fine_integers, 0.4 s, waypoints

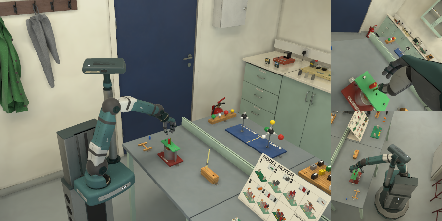R 15 563 204, 0 1 -100, -6 100 1, 25, tips 15 27 124, 24 67 126, 6 67 125. Base. Camera 1348 -634 1281, -67 59 -46, 65 76 1
1487,56308,20370,-930,31361,114,2535,1521,2659,12422,2374,6685,12554,635,6702,12510,0,0,0

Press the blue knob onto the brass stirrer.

1485,56321,20300,-944,31374,113,2525,1521,2611,12417,2414,6756,12547,630,6768,12509,-646,0,-2
